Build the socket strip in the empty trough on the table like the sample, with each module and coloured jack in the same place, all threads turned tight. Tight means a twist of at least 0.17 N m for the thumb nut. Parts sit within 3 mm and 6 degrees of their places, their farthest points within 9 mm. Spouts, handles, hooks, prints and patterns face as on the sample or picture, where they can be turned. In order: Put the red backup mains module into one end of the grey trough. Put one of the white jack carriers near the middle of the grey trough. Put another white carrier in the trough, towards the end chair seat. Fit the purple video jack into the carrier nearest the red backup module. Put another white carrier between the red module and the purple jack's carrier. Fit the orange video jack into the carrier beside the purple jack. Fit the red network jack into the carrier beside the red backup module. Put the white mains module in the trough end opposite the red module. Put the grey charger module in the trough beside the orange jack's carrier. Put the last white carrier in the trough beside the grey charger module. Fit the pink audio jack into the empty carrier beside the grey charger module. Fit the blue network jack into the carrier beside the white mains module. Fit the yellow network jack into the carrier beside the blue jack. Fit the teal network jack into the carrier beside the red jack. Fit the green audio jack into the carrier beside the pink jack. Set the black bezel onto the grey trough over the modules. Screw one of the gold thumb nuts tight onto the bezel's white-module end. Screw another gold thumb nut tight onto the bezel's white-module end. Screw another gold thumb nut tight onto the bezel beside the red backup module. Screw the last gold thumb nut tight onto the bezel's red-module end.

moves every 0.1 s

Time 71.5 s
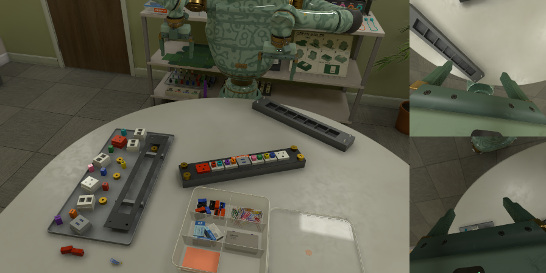C537 R470633565500600499598500481110e419571616 L564635521500600500402500518110e631590548

hold
B501500503
B503500512
L500500500 B507499525
R501500500 B510499537
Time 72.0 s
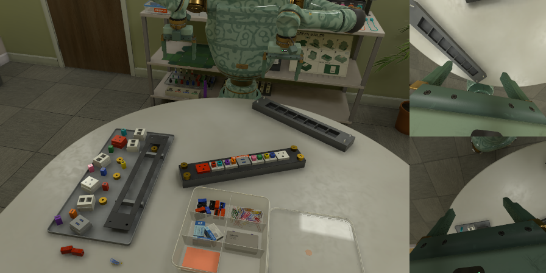C537 R474633559500600499599500486110e420572610 L570635520500600500401500513110e635590549

B513499548
B516499557
B518498565
B519499571
R500499500 B521499575
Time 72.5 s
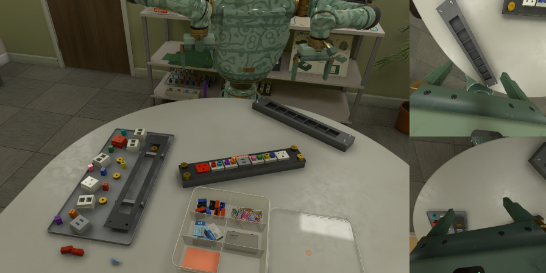C537 R497634534500600500599500510110e432572574 L600635519500600500401500490110e654590561

L501499501 B521499577
B521499577
B521499575
B520498570
B518498564
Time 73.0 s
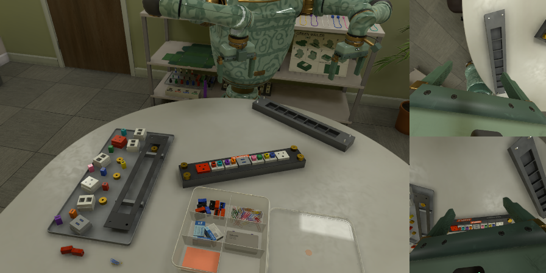C537 R531633513500600500593500537110e457571532 L634635526500600500407500463110e674590583

B515499557
B513499547
B510499536
B506500524
B503500512
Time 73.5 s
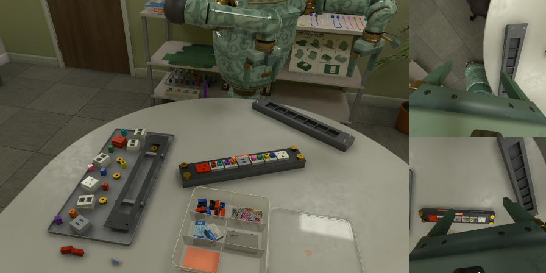C537 R550633506500600500587500550110e477571513 L650635533500600500413500450110e683590597

hold
hold
hold
hold
hold
Re499507498
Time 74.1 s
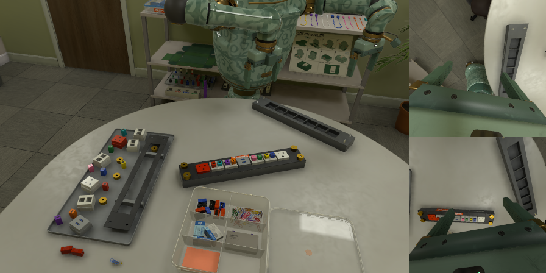C537 R550633506500600500587500550110e477571512 L650635534500600500413500450110e683590598

Re500517495
Re499522494
Re499521494
Re500521495 Le500501500
Re501520496
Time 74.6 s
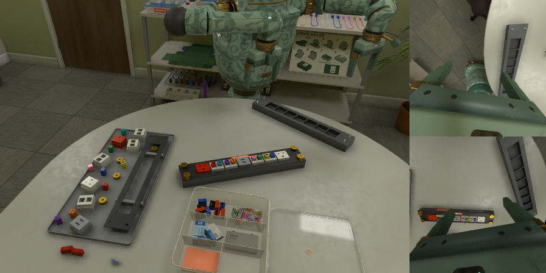C537 R550633506500600500587500550110e477582509 L650635534500600500413500450110e683590598

Re501521496
Re503521496
R500500500
hold
hold
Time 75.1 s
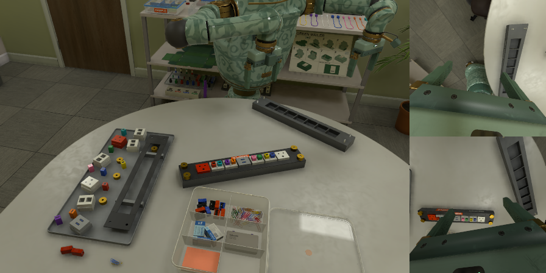C537 R550633506501600500587500550110e477589508 L650635534500600500413500450110e683590598

hold
hold
R492502496500503500500 L504500508
R482505490500508500500 L508500516
R470509484500515500500 L512499522
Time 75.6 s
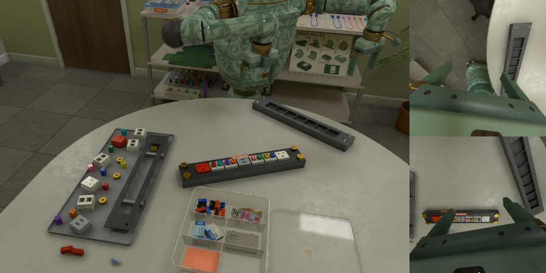C537 R545635503501600500591499543110e474590510 L652635538500600499413500450110e685590601

R460513479500521500460 L514499526
R452515476500527500460 L515499528
R449516476499531501460 L516499528
R447517478499532501476 L516499528
R446517479500532500500 L516500528
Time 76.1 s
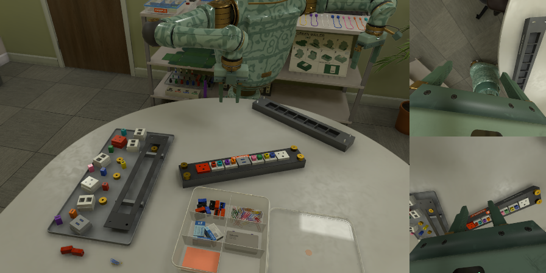C537 R518644490501600500600499490046e456594523 L661635553500600499413500450110e692591616

R445517482500532500500 L515500528
R444517484500533501500 L515500528
R443517486500532501500 L516499527
R443517488499532501500 L515499526
R443517491499533501500 L512499521
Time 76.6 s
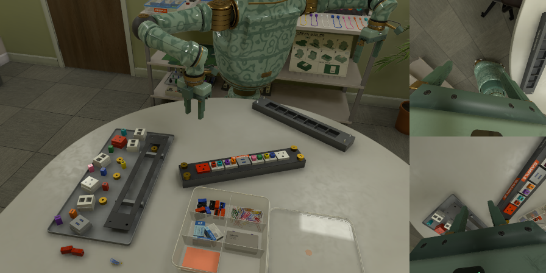C537 R488653482500600500576500435046e444595538 L669635567500600499413500450110e695591633

R443517494500532501500 L508500515
R442518496500532500500e489501521 L504500507
R442518498499532500500e491504519
R442517500499532501500
R442517503500532501500
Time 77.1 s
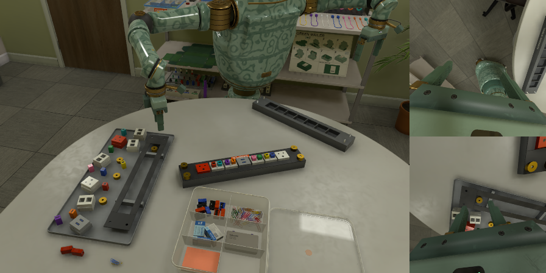C537 R456663481500600500525500403046e439596549 L671635569500600500413500450110e695592637

R443516505500532501500
R443516507499532501500
R443517510499529501500e497505508
R445517511500525500500e498508505
R454519510500518500500
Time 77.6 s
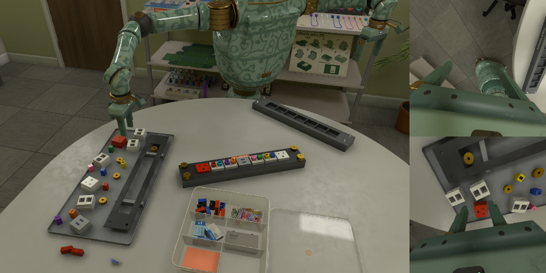C537 R426673485501600500473500404046e437598554 L671635569500600500413500450110e695592637

R464521509499511501500
R479520506 L500501501
R493515501500501500500
R498508500500500500500
R499502501
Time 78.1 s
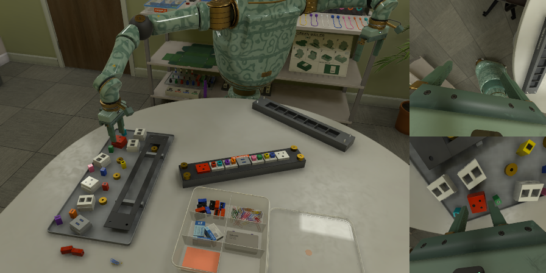C537 R418681487500600500466500406046e438599551 L671635569500600500413500450110e695591638

hold
hold
hold
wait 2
R501503499
R502507499500501500500
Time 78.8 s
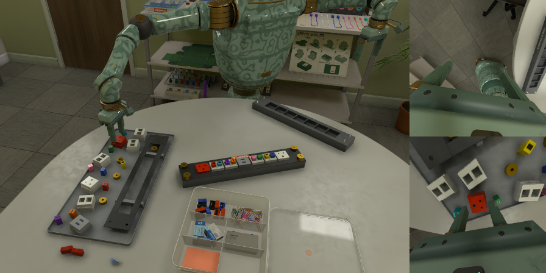C537 R418681487500600500466500406046e438599551 L671635570500600500413500450110e695591638

R501509499
R500508500
R500505500
hold
hold
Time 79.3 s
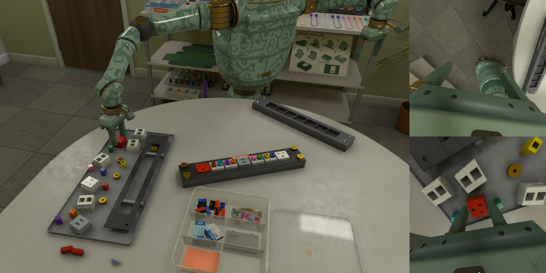C537 R418685486500600500465500406046e439600550 L671635570500600500413500450110e695591638

R500500501500500500480
R500500501
hold
hold
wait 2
R500490500
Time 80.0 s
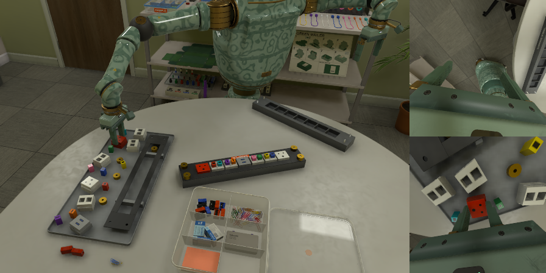C537 R418685487500600500465500406036e439600550 L671635570500600500413500450110e695591638

R502478499
R509466497500498500500
R520460493500496500500e497493510
R535468488501492500500e500495502
R550481483501487500500e503497491
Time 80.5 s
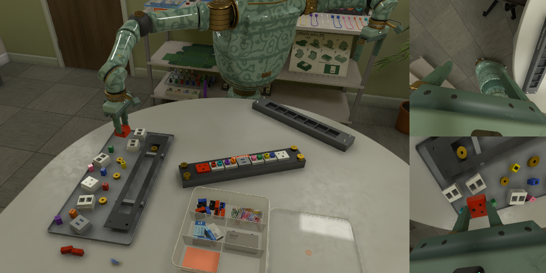C537 R427669484500600500472500404036e437597554 L671635570500600500414500450110e695592637

R558491482501480500500e505499486
R560497485500476500500e506500484
R560500488500473499500e507501482
R561500490500471499500
R561500493500471499500
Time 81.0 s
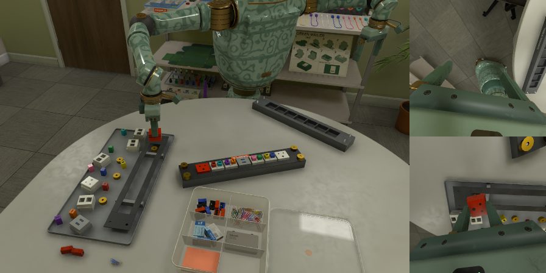C537 R459667476499600500516500401036e441597545 L671635570500600500413500450110e695592637

R562500496500471499500
R561499500501471499500
R561499504501471500500
R561500508500471500500
R560500512500471499500
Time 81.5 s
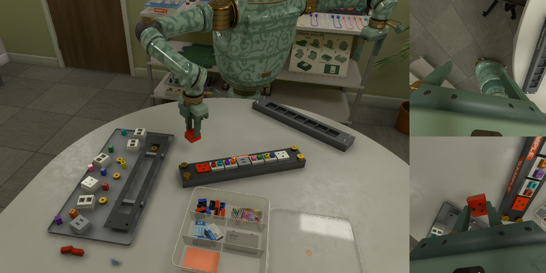C537 R493667476499600500566501425036e449597532 L671635569500600500413500450110e695592637

R558499516500471499500
R557499520501471499500
R556500525501471499500e523499476
R555500528500471499500
R552499532500471499500
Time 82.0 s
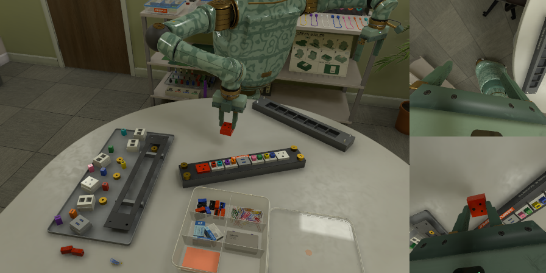C537 R524667488499600500595500470036e460598520 L671635569500600500413500450110e695591637

R549500537501471500500
R547499540501471500500
R544499542501471499500
R542499544501471499500
R540500547501471499500
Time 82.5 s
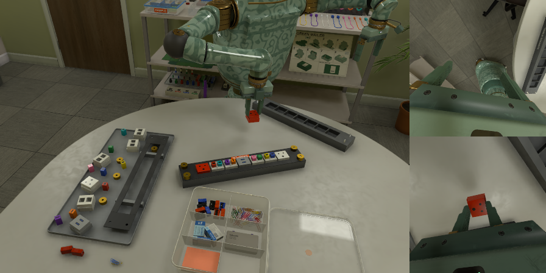C537 R549667510499600500597501525036e478599508 L671635570500600500413500450110e695591637

R537500549500471499500
R535499550500472499500
R533499551501476500500
R531500551501481500500
R525505546501487499500
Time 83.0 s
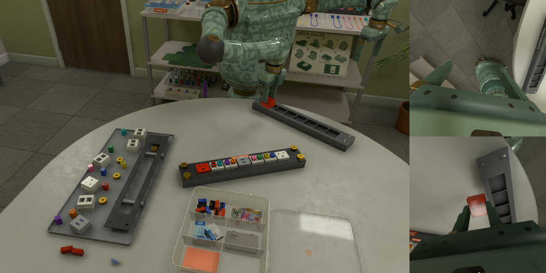C537 R567667537499600500575501566036e506601500 L671635570500600500413500450110e695591637

R519510538501492499500
R511513524
R505514510500499500500
R501509503
hold
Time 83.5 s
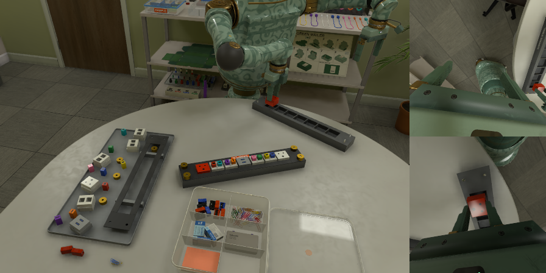C537 R573673548499600500569500572036e520606501 L671635569500600500413500450110e695592637

hold
hold
hold
R500500500
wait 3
R501502502
R502505504500501499500
R501506503
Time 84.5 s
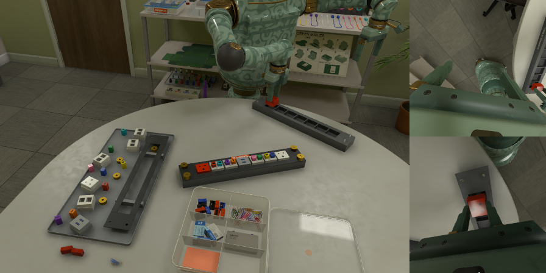C537 R574674549500600500570500572036e520607501 L671635570500600500413500450110e695592637

R500506501
R500507500
R500510501
R500512501
R499513500
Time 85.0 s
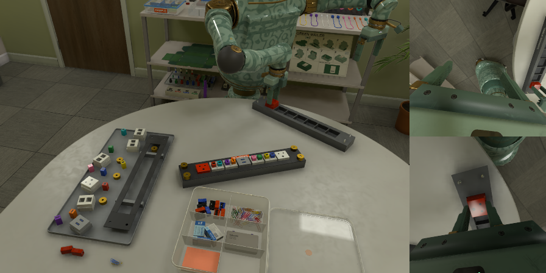C537 R574678549500600500570500571036e521609502 L671635570500600500413500450110e695591637

R499512500
hold
hold
hold
R500508500
R500511500
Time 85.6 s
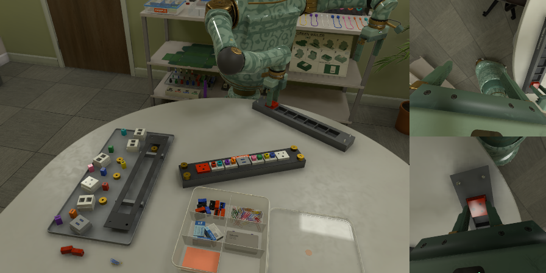C537 R574681549500600500570500571036e521611502 L671635570500600500413500450110e695592637

R500511500
R500510500
R500506500
R499501500
R499500500
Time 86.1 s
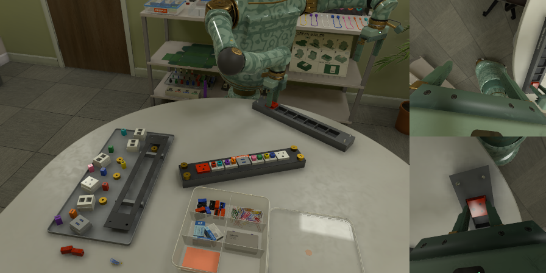C537 R574681549500600500570500571036e521611502 L671635570500600500413500450110e695592637

hold
hold
hold
R500500500500500500510
R500500500500500500508
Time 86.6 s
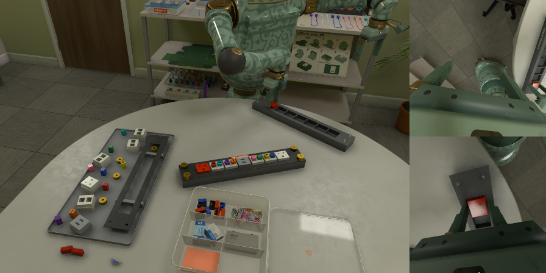C537 R574681549500600500570500571046e521611502 L671635570500600500413500450110e695592637

hold
hold
R499498500
R499491498500501500500
R497483494500502500500
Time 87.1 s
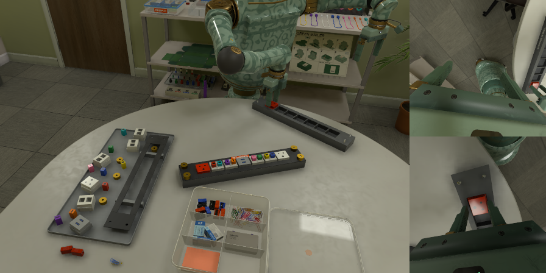C537 R573679548500600500571500571044e520610502 L671635570500600500413500450110e695592637

R490481479500508500503
R482483464500515500500
R476489454500523500500
R473495450500531501500
R470498450500538501500
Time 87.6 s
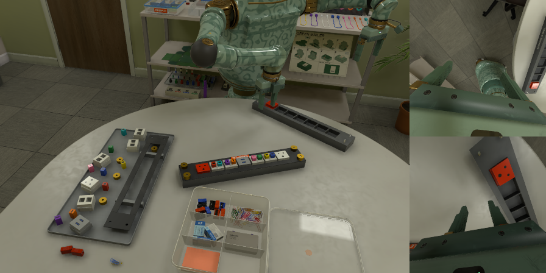C537 R562672526500600500593500537047e498603501 L671635570500600500413500450110e695592637

R467500451500542500500
R464500452499543500500
R462500454499542501500
R460500456500543501500
R458500459500543501500
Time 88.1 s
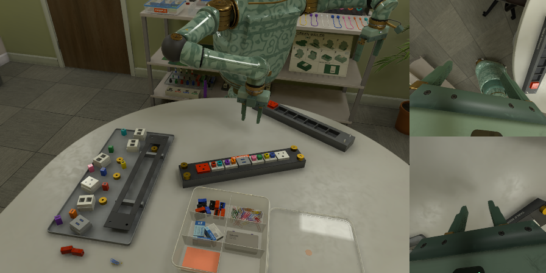C537 R542672501500600501591500458047e473603510 L671635570500600500413500450110e695592638

R455500462499543501500
R453500464499543501500
R450500467499543501500
R448500471499543501500
R446499475499543500500
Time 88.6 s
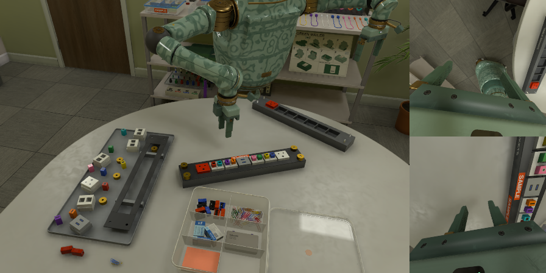C537 R515672483500600500532500405047e458601521 L671635570500600500413500450110e695592637

R446499479500542500500
R444499483500542501500
R442500486500543501500
R441500490499543501500
R441500494499543501500
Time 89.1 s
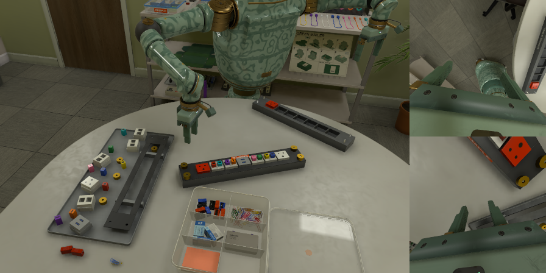C537 R484672475500600501453501412047e448597533 L671635570500600500413500450110e695592637

R441499497499542501500
R441499500500542501500
R441499503500542501500e488496519
R441500506500541501500e490498519
R442501509499536501500
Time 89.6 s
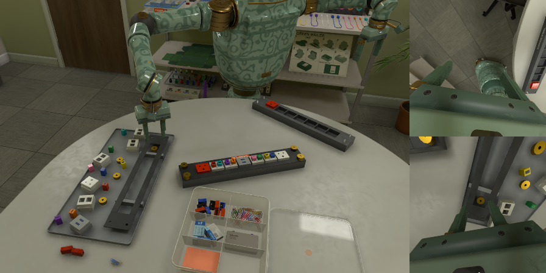C537 R452672476500600501405500470047e442595543 L671635570500600500413500450110e695592637

R444503510499529501500
R452510510500520500500
R464517508500512500500
R479518505500506501500
R492515503
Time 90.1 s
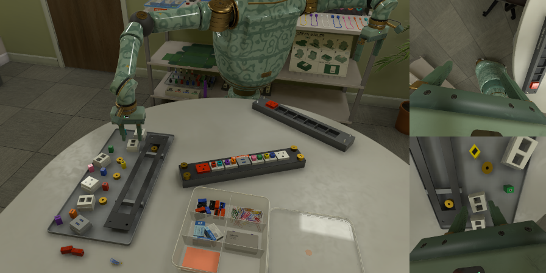C537 R433679480500600500400500498047e440595546 L671635570500600500414500450110e695592637

R499509501
hold
hold
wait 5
R500503501
R500506501
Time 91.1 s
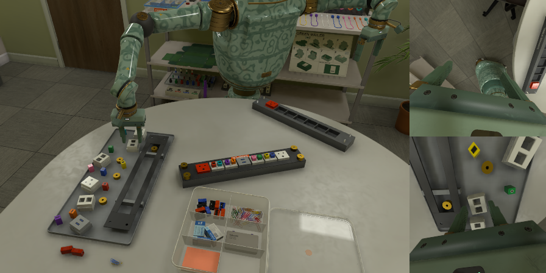C537 R433681480500600500400500498047e441595545 L671635570500600500413500450110e695592637

R500508501
R500508501
R500505500
hold
hold
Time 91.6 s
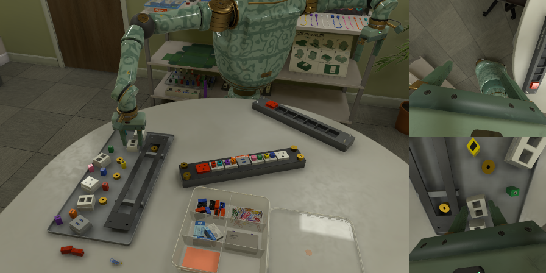C537 R433685480500600500400500498047e441596544 L671635570500600500413500450110e695592637

R500500501499500499479
hold
R500499500500500500500
hold
hold
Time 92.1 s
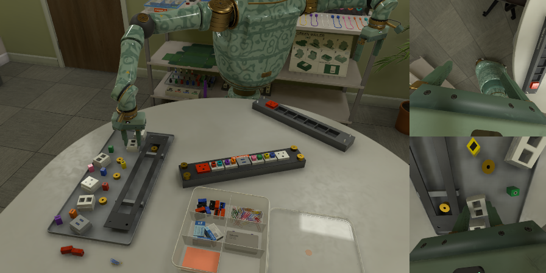C537 R433685480500600500400500498036e441596544 L671635570500600500413500450110e695592637

hold
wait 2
R500490500
R502478500
R509466496
R520460491500499500500e497498507
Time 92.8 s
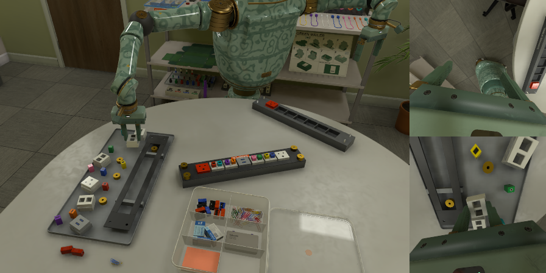C537 R435676480500600500400500498036e440594547 L671635570500600500413500450110e695592637

R536468484500497500500
R550481479500496500500
R558492478501494500500
R560497480500493500500
R561499483500492500500
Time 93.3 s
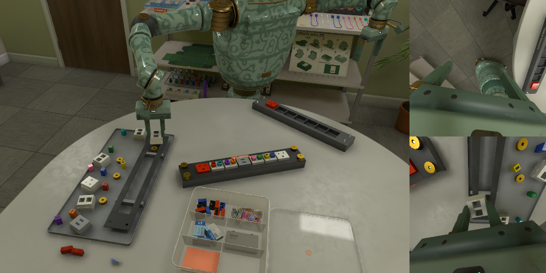C537 R461666470500600500401500489036e444595539 L671635569500600500413500450110e695592637

R561500486500492499500
R562500488500491499500
R562500491500491500500
R562499496500492500500
R563499500499492499500
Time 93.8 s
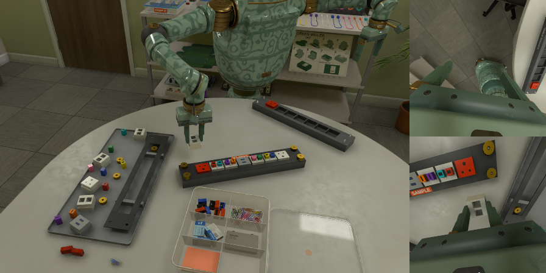C537 R494667464499600500404500473036e455600524 L671635569500600500413500450110e695592637

R562499504499492499500
R562500508500491500500e527503477
R561500514500491500500e527501479
R560499518500492500500
R557499523500492499500
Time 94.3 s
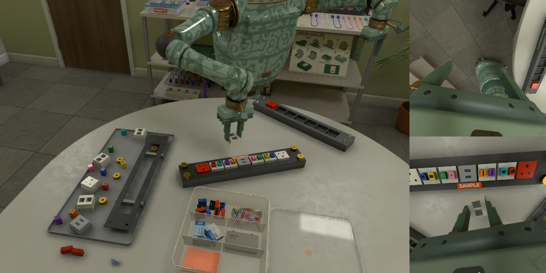C537 R527667470499600500409499459036e470602512 L671635569500600500413500450110e695591637

R556499527500491499500
R554500531500491500500
R552500535501492500500
R549499538501492499500
R547499542500492499500
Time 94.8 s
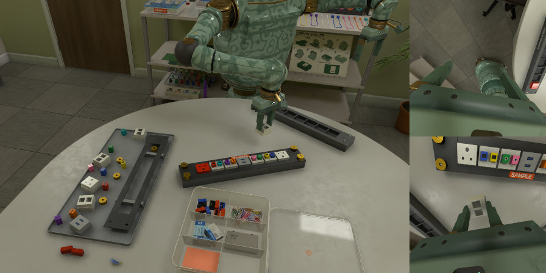C537 R556666487500600500417500445036e486605505 L671635570500600500413500450110e695591637

R544500544500492499500
R541500547501491500500
R539499549501491500500
R537499550500492500500
R535501552500494499500
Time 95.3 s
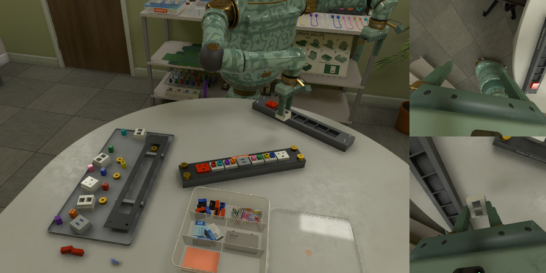C537 R579667513499600500426499432036e507608501 L671635570500600500413500450110e695591637

R532503551500495499500
R526511544
R518520533501498500500
R509522518
R503517506
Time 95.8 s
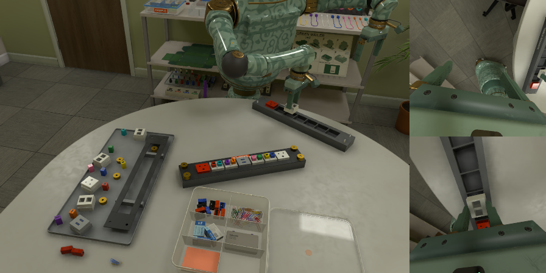C537 R591674533499600500430500428036e525615504 L671635570500600500413500450110e695591637

R500509501
R499503500
hold
hold
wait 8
R500500500
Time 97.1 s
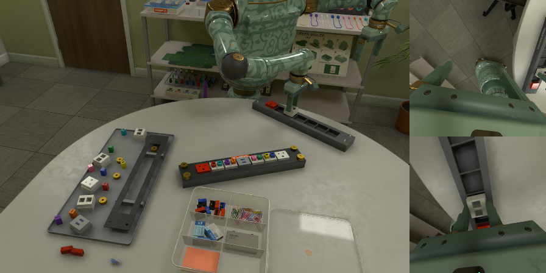C537 R591676533500600500430500428036e524617504 L671635570500600500413500450110e695591637

R500502500
R500506500
R500509500
R500510500499500499500
R500513500
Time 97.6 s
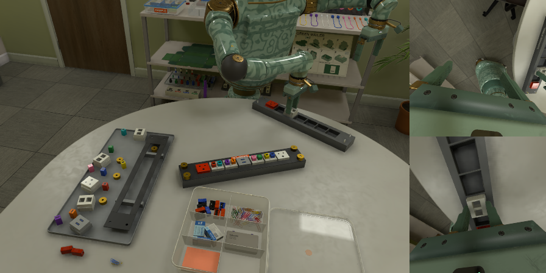C537 R591679533501600499430500428036e524618504 L671635570500600500413500450110e695591637

R500515500
R500515500
R499513500
R499510500
R499506500
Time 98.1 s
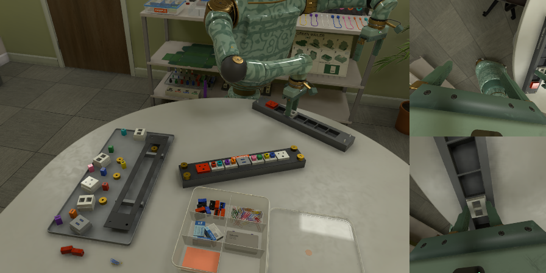C537 R591682532500600500430500428036e524619505 L671635570500600500413500450110e695591637

R499502500
R499501500
hold
hold
hold
R500500500
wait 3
R500500500500500500510
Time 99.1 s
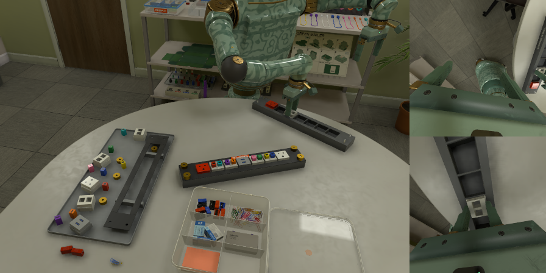C537 R591682532500600500430500428036e524619505 L671635570500600500413500450110e695591637

R500500500500500500508
R499499500
R498492499
R497483497
R490479483500501500500
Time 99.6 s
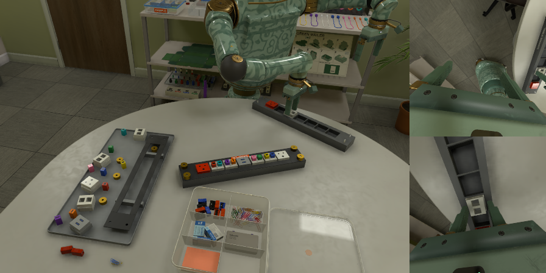C537 R590678532500600500430500428044e523617504 L671635570500600500413500450110e695591637

R480481465500502500500
R470487453501505500503
R466493449500506500500
R463497448500508501500
R461499450500509501500
